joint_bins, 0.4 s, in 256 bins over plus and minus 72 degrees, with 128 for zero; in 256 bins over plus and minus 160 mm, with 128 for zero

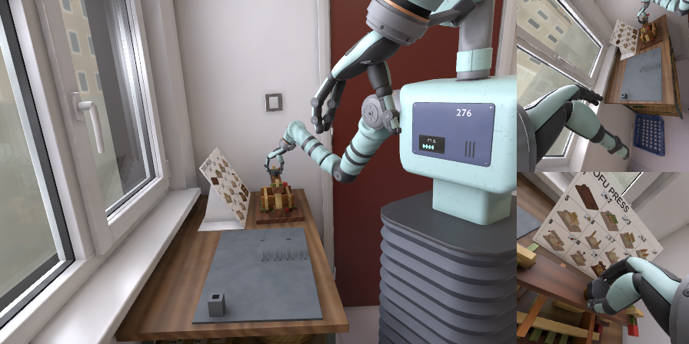R joints -2 34 81 92 69 -112 9, 144 -734 181, 0 0 -100, 74 -67 0, 34, tips 12 16 104, 18 62 105, 3 63 105. L joints 102 68 -68 91 147 -85 4, 479 138 495, 0 0 -100, -34 94 0, 81, tips 13 10 103, 18 -89 104, 3 -90 105. Torso joints 318. Base. Camera 772 461 557, -40 -88 -27, -90 43 -8

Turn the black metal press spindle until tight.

147 118 121 140 62 126 195 61 127 121 133 128 132 130 128 129 129 128 128 128 128 128 128 128 255 128 128 128 128 128 128 128 128 128 127 128 128 128
